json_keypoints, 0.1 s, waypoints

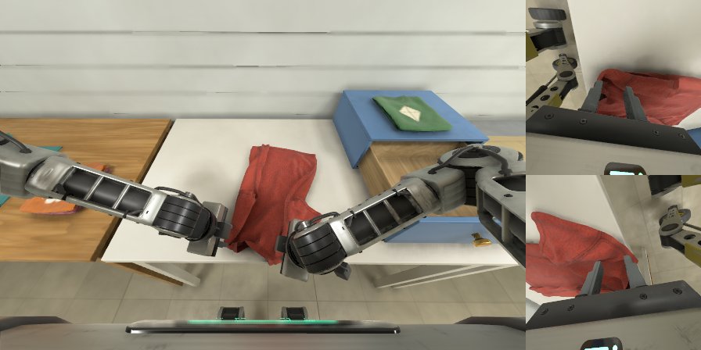R 249 -64 844, 25 10 -96, -94 24 -22, 38. L 287 104 844, 19 -20 -96, 96 -18 22, 38. Base. Head 0 52. Camera 116 0 1326, 62 0 -78, 0 -100 0
{"right": {"points": [218.8, -75.8, 959.3, 276.8, -70.8, 850.4, 221.7, -56.8, 837.4]}, "left": {"points": [264.4, 127.5, 959.7, 314.6, 98.5, 850.7, 258.7, 109.1, 837.7]}, "base": [0.0, 0.0, 0.000], "head": [0.001, 0.900]}

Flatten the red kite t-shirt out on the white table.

{"right": {"points": [225.6, -83.6, 986.1, 284.1, -79.1, 877.4, 229.2, -64.8, 864.1]}, "left": {"points": [271.4, 126.2, 986.6, 321.3, 97.1, 877.5, 265.4, 107.9, 864.6]}, "head": [-0.002, 0.897]}
